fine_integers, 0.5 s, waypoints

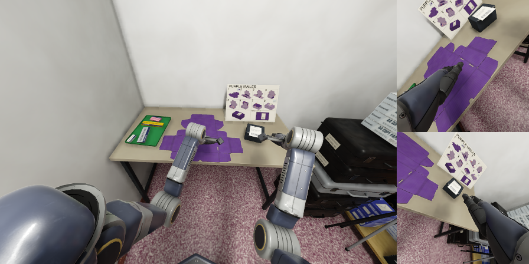R 608 -156 1010, 7 -10 -99, 100 3 7, 30, tips 56 104 75, 27 143 97, 4 154 102, -17 142 101, -39 121 87. L 587 174 905, -11 0 -99, -99 0 11, 28, tips 55 -104 75, 26 -140 101, 4 -153 101, -18 -145 98, -40 -124 85. Base. Head 21 40. Camera 114 31 1475, 71 27 -65, 36 -93 0
60767,-15619,101025,21062,21612,-353,2974,5599,10376,7455,2652,14341,9704,411,15360,10175,-1709,14241,10082,-3944,12137,8737,58696,17385,90485,21652,-21699,-1176,2804,5544,-10381,7471,2621,-14034,10092,418,-15337,10137,-1771,-14453,9756,-3993,-12353,8477,0,0,0,3668,7058

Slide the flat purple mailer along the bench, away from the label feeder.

59405,-20230,92134,22423,22528,-1074,2976,5554,10340,7446,2657,14337,9710,403,15372,10161,-1735,14517,9678,-3982,12327,8479,58686,17379,90477,21650,-21697,-1178,2823,5610,-10338,7553,2692,-14297,9721,484,-15299,10162,-1778,-14381,9811,-3994,-12370,8481,-1,0,0,3668,7059
